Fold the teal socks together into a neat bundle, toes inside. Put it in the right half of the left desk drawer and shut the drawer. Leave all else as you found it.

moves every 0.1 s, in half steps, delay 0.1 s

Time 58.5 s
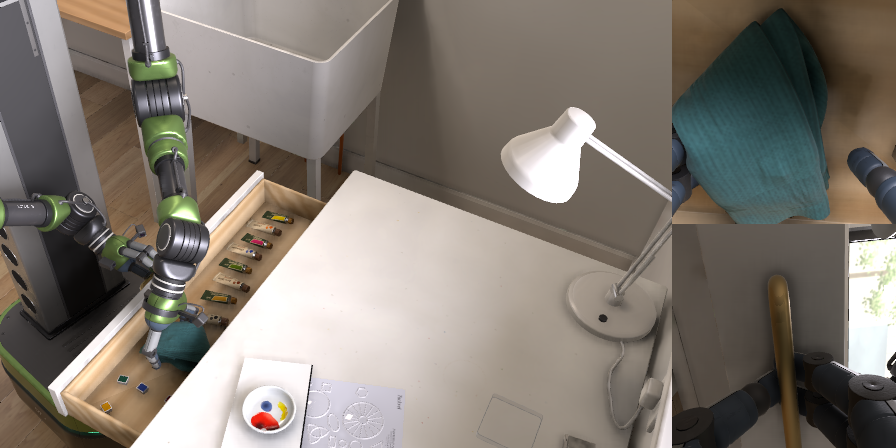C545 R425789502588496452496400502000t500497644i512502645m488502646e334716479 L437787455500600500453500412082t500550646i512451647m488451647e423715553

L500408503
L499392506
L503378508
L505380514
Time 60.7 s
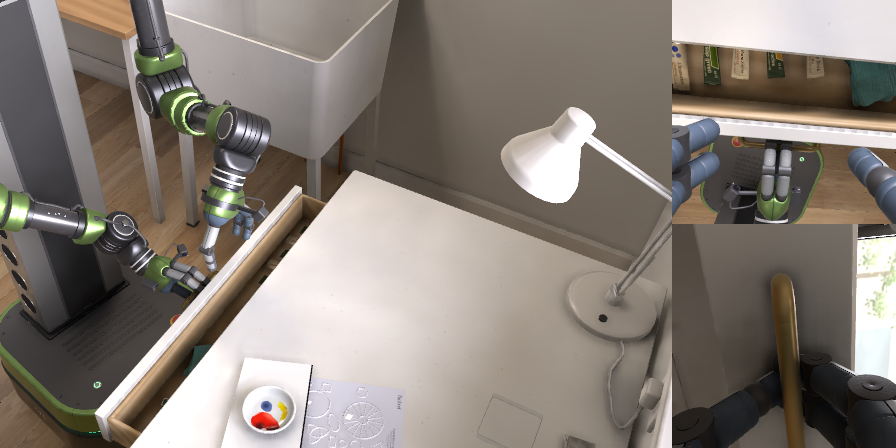C545 R452789487588496452496400502000t500498643i512501645m488501645e339718491 L466746483499600499453499412082t500550646i512451647m488451647e425717564

R613498438 L597478587
R609498441 L597478587
R596498448 L599478586
R576498458t500511494i500491496m500491496 L593480581
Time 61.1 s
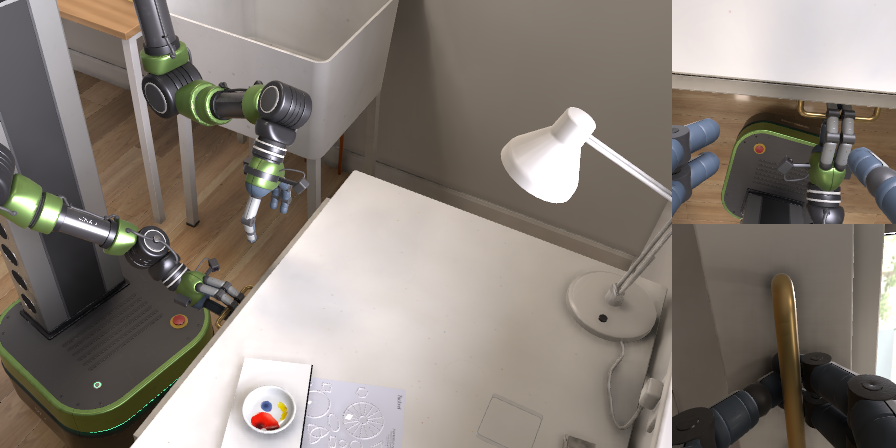C545 R470789477588495452496400502000t500499643i512501645m488501645e354718495 L483742498499600499453499412082t500550646i512451647m488451647e429717566

R559498469t500504498i500497499m500496499 L580482570
R546498475t500498501i500502501m500502501 L550488547
R543496478t500497501i500502501 L524494522
R542496476t500502499i500499499m500498499
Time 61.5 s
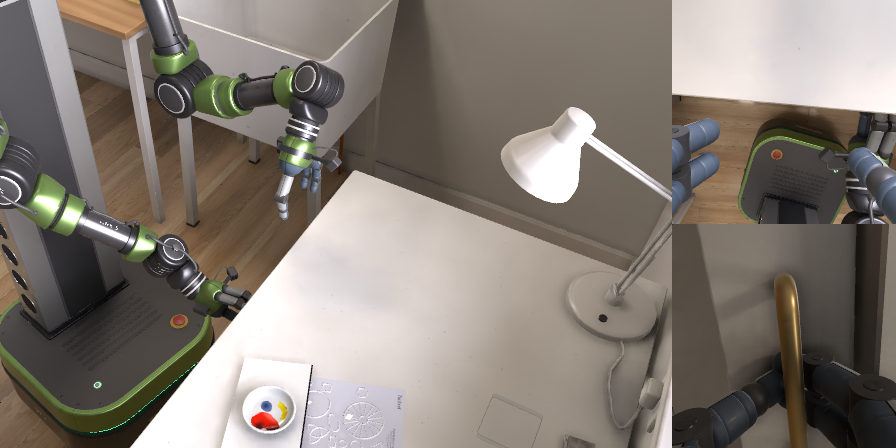C545 R479790472588496452496400502000t500497643i512502645m488502645e365716495 L496739510499600499453499412082t500550646i512451647m488451647e435716566

R540494477500500500500t500510495i500492497m500492497
R532494483t500517490i500486493m500486493
hold
hold
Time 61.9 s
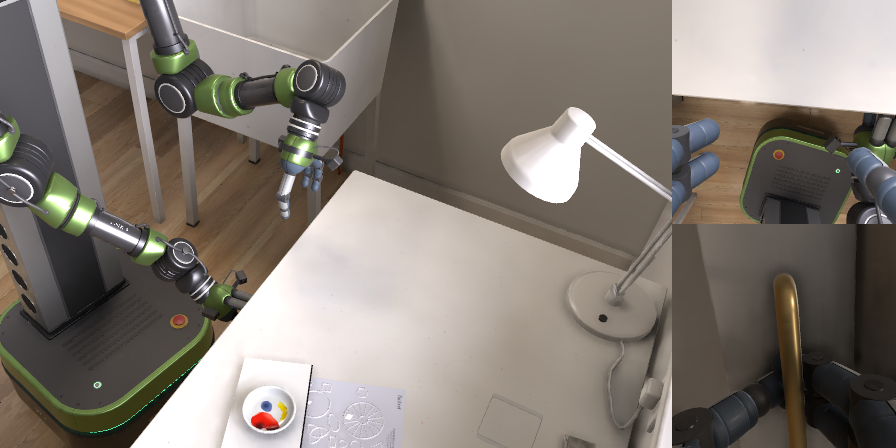C545 R483789470588496452497400502000t500499642i512501644m488501644e372714494 L496739510500600500453500412082t500550646i512451647m488451647e436715566

Rt500515492m500487494 L500500500
R514498492
hold
hold
hold
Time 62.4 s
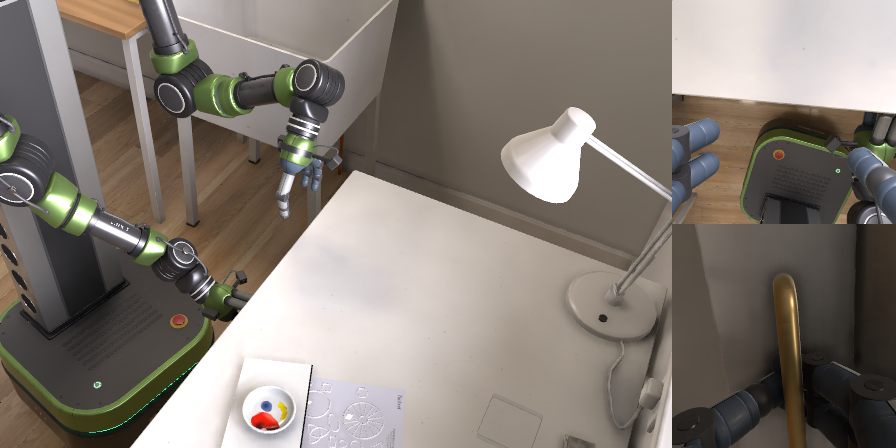C545 R483789470588496452497400502000t500500642i512501644m488501644e372714494 L496739510500600500453500412082t500550646i512451647m488451647e436715566

Rt500512493i500489495m500489495
Rt500506497i500494498m500494498 L502502496
Rt500499500i500499500m500499500 L505504496
Rt500496502i500502502m500502502
Rt500502499i500497500m500497500
Rt500511494i500491496m500490496
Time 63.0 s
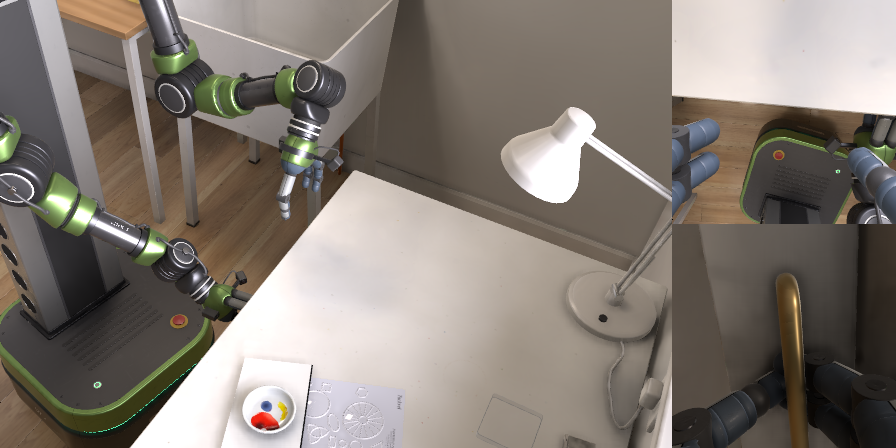C545 R483790470588496453497400502000t500498642i512502644m488502644e372714494 L496740510500600500453500412082t500550646i512451647m488451647e436715566

Rt500516491i500487494m500486494
Ri500487494
R512496493t500513493i500489495m500488495
R505496496t500501498i500498499m500498499
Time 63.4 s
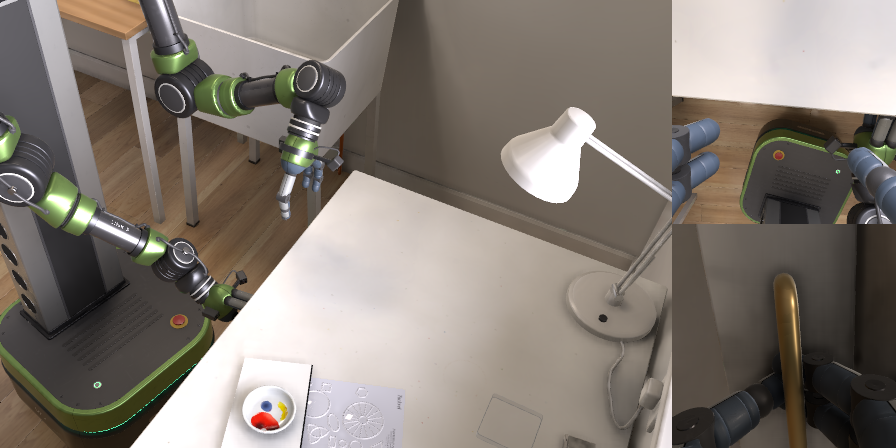C545 R483789470588496452497400502000t500500641i512502644m488501644e372714494 L496740510500600500453500412082t500550646i512451647m488451647e436715566

R498496501t500486503i500512502m500513502
R491496504t500483503i500514502m500518502
R486496508t500481504i500515503m500519503 L497498500
R488496507t500484503i500513502
